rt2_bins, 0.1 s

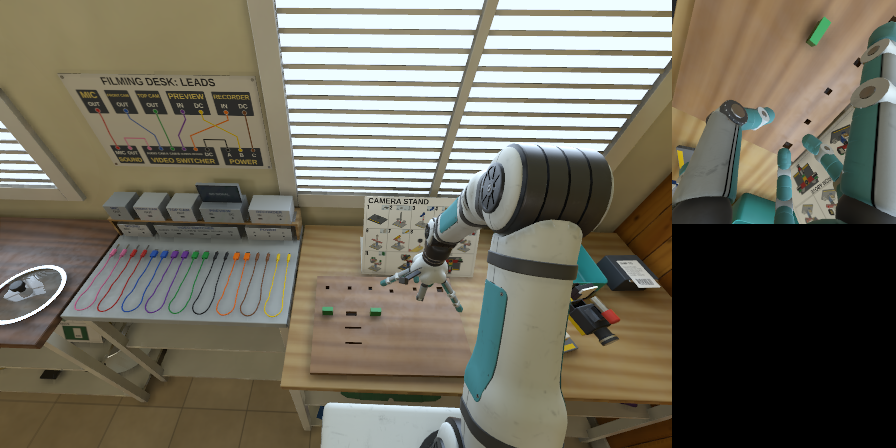R 531 -55 934, 1 0 -100, 94 -35 0, 47, tips 0 -31 147, 112 -37 129, 19 26 147, -18 26 147, -113 -37 129. Base. Camera 24 189 1720, 70 3 -71, 4 -100 0

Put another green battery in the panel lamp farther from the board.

0 127 145 122 128 128 98 179 128 128 128 128 128 128 128 128 128 128 128 128 128 128 128 128 128 128
